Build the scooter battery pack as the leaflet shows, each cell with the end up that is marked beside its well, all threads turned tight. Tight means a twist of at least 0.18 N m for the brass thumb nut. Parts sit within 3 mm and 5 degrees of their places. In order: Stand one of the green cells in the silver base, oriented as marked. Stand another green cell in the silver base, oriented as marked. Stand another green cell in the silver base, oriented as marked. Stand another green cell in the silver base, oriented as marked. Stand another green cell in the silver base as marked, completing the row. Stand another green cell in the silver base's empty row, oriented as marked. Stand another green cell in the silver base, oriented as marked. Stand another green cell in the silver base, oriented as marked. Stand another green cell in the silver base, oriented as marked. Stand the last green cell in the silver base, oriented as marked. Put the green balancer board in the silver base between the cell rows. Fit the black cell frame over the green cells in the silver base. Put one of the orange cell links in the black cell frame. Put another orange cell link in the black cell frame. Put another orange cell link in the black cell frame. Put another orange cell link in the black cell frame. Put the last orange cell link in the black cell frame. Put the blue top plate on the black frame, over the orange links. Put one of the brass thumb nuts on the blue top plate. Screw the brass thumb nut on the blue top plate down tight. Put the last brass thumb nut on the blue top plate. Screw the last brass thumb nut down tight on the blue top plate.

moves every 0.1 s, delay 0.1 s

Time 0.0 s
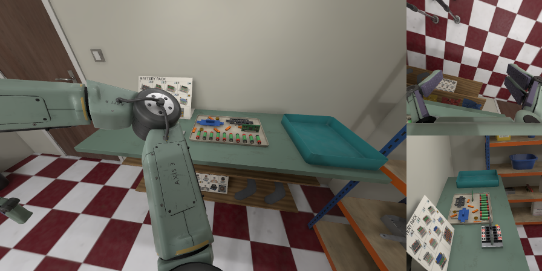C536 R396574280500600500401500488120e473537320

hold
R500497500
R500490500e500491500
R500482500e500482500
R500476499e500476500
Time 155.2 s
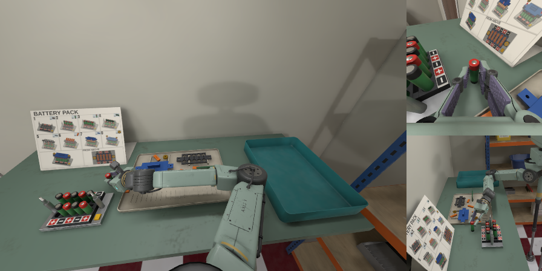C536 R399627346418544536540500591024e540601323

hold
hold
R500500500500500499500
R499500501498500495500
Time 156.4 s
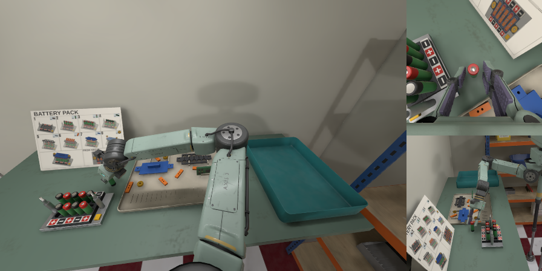C536 R397626348449583523541500591036e518564331

R497496501489500476500
R497496501490500476500
R497496500491500477500
R498497500493500482500
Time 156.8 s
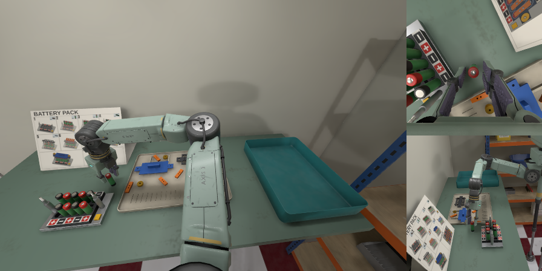C536 R396624348481598508541500591036e497557332

R499497501495500488500
R500499501497500494500
hold
hold
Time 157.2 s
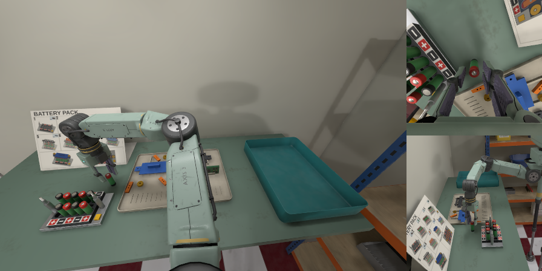C536 R396622348500600500540500591036e484557331

hold
R500500500501500500464
hold
hold
hold
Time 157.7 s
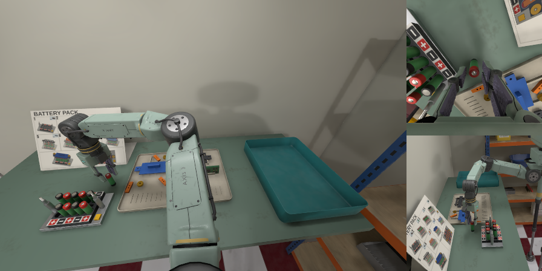C536 R396622348500600500540500591030e484556331

hold
hold
hold
hold
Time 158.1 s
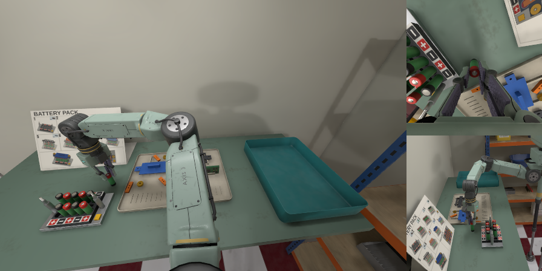C536 R396622348500600500540500591019e484556331

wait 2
R499494500
R499482500
R499467498499496500500
R498454496499489500500
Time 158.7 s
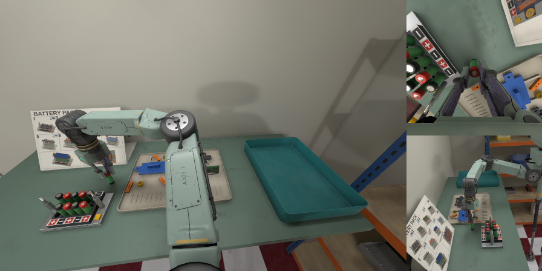C536 R395618348500600500540500592019e484555330

R494454492500479500500
R490466487500468500500
R488482484500461499500
R488492484500459499500
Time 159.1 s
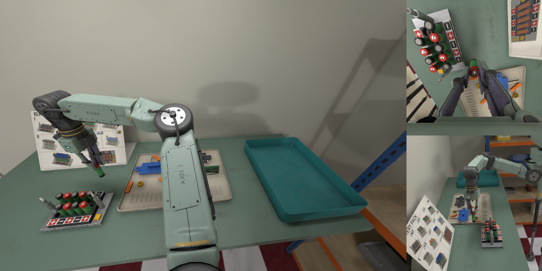C536 R392601344500600500505500600019e482549328

R488497484500459500500
R489498483500459500500
R489498483500459500500
R488498483500458500500
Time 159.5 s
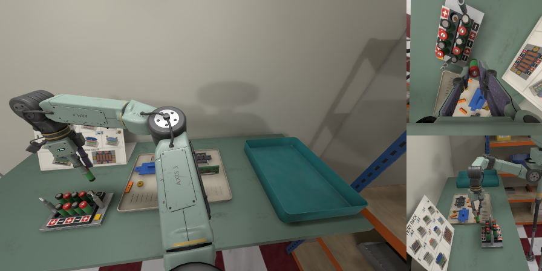C536 R388600337500600500448500585019e477551327

R488498483500458500500
R488498483500458500500
R487497483500458500500
R488498484500458500500
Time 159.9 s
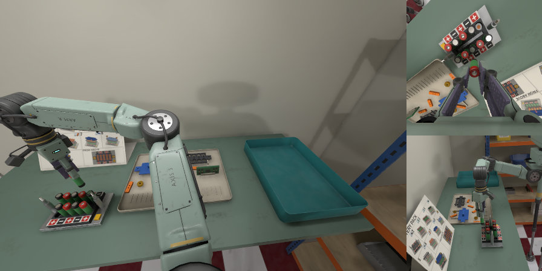C536 R382599330500600500408500540019e472553327

R488498484499459500500
R488498483499459500500
R488498483500459500500
R488498483500458501500
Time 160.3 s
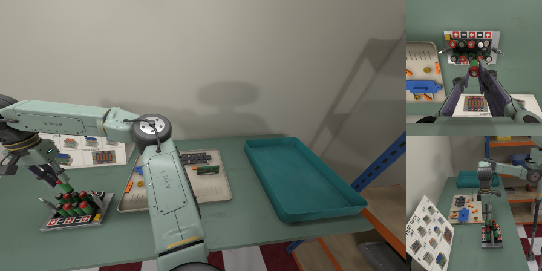C536 R377598323500600500402500481019e466555325

R488497483500458501500
R488498484500458500500
R488498484500458500500
R488498483500459500500
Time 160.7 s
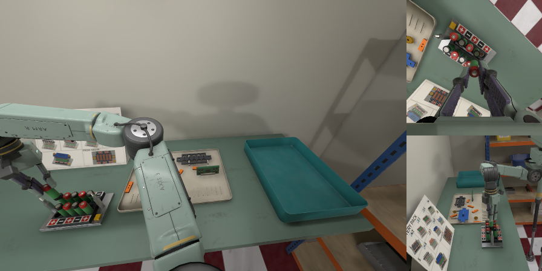C536 R372597316500600500430500428019e461557324

R490508486500466500500
R494527491500477500500
R497538496500489500500
R499532499
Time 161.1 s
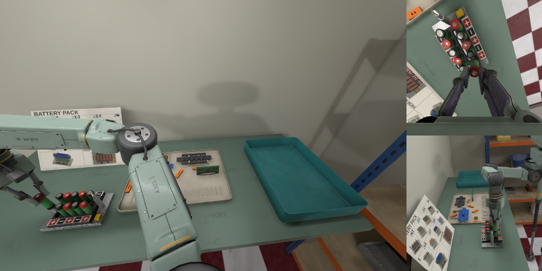C536 R369604311500600500467500406019e456560323

R500520499500499500500
R501509500
hold
hold
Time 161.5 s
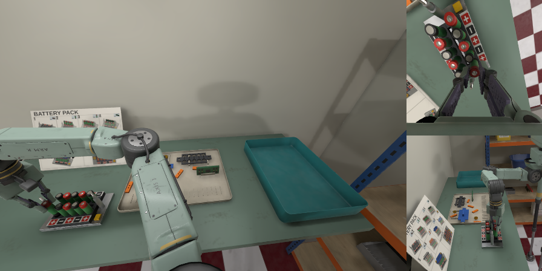C536 R369612311500600500468500405019e457565324

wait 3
R499502500
R499504500
R499506500
R500506500
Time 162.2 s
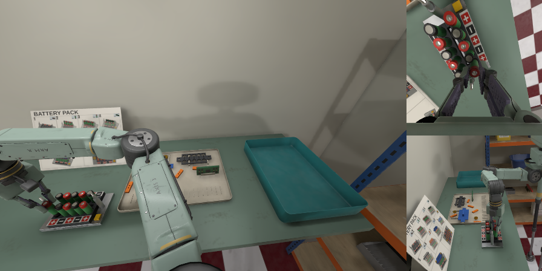C536 R369612311500600500468500405019e457566324

R500506500
R500505500
R500506500
R500506500
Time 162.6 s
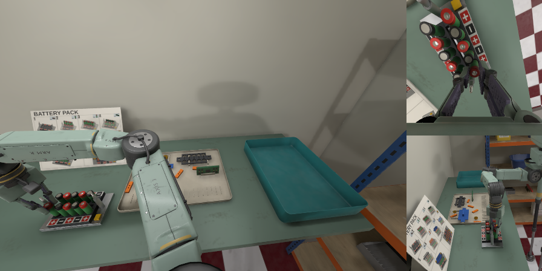C536 R369615310500600500468500405019e457567324

R500506500
R500505500
R500505500
hold
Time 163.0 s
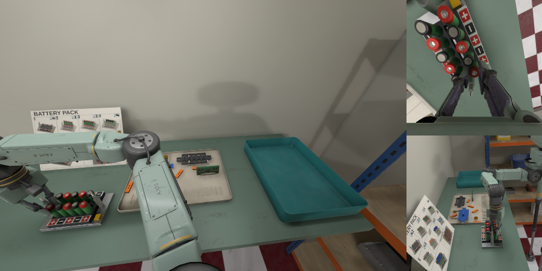C536 R369617310500600500468500405019e457568325

hold
R500500500500500500510
R500500500500500500508
hold
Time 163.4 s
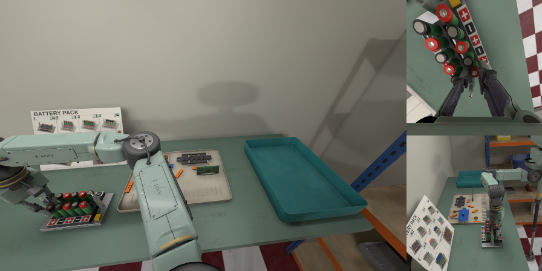C536 R369618311500600500468500405019e457568325

hold
hold
R500492500
R500480500
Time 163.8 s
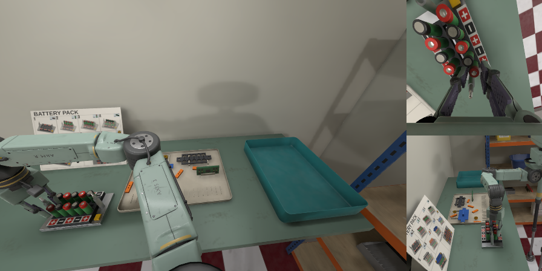C536 R369618310500600500468500405027e457568325

R507467503500504500500
R516460506500509500500
R531468512500517500500
R543485516500524501500
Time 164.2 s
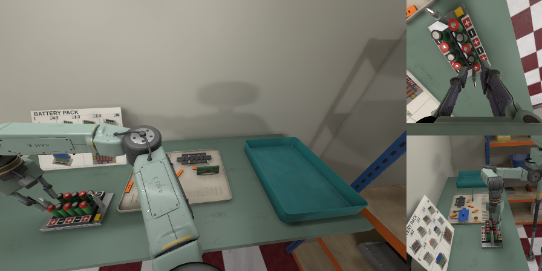C536 R372606312500600500462500407027e459562325

R549497520500529501500
R552501521500530500500
R552502520500530500500
R551503520500530500500
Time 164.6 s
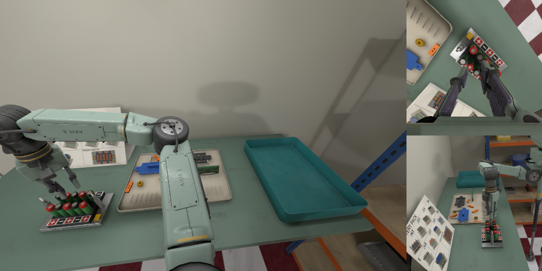C536 R391602319498600501430500428027e479559331

R552503520500530499500
R552503520500529499500
R552503520500530500500
R551503520500530500500
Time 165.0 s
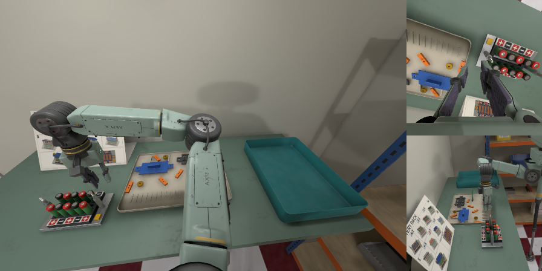C536 R413603328499600502407500464027e502558332

R552503520500530499500
R552503520501529499500
R551502520501529499500
R550502519500529499500
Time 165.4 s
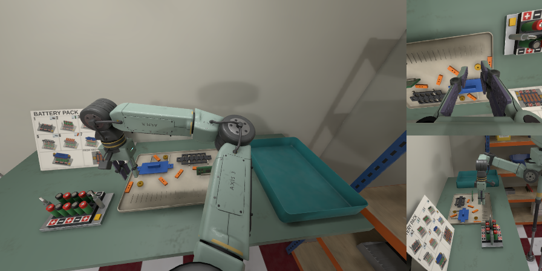C536 R434604336499600504400499507027e524558328

R551503519500529499500
R552503520501530499500
R551502520501530499500
R551502520500529499500
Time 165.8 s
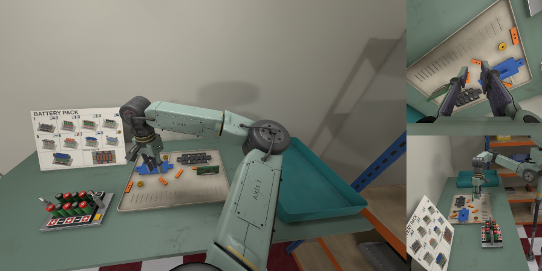C536 R456605344501600504412499548027e542557320

R551502520500529499500
R551502520501529499500
R551502519501529499500
R550502519500529499500
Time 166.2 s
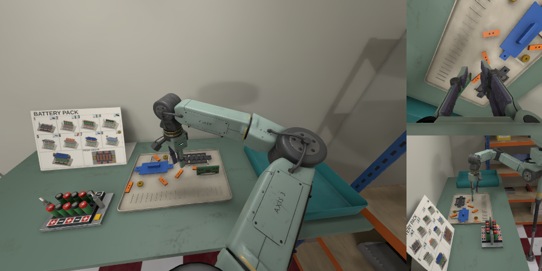C536 R478606353504600503441499581027e555557310

R551503519500529498500
R548504518500527498500
R535509513501520499500
R517516507501510499500
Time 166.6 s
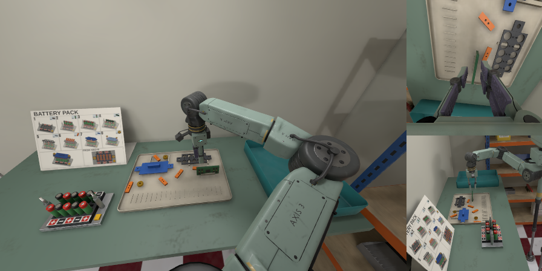C536 R499607361506600501479500598027e563556302

R505515502500503499500
hold
hold
hold
